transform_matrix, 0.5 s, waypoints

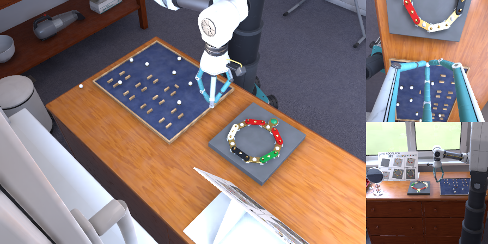R 391 -378 74, -1 0 -100, -4 -100 0, 8, tips 0 -9 199, 10 6 199, -9 6 199. Base. Camera 998 -736 837, -58 24 -78, 42 91 -3
matrix: 0.999 -0.041 -0.013 0.391 -0.041 -0.999 0.001 -0.378 -0.013 0.000 -1.000 0.074; gripper: 0.008; thumb: 0.000 -0.009 0.199; index: 0.010 0.006 0.199; middle: -0.009 0.006 0.199
base: 0.000 0.000 0.000

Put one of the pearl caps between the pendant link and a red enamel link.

matrix: 0.999 -0.040 -0.005 0.481 -0.040 -0.999 0.001 -0.290 -0.005 0.000 -1.000 0.075; gripper: 0.000; thumb: 0.000 0.000 0.196; index: -0.004 -0.001 0.193; middle: 0.005 -0.003 0.193
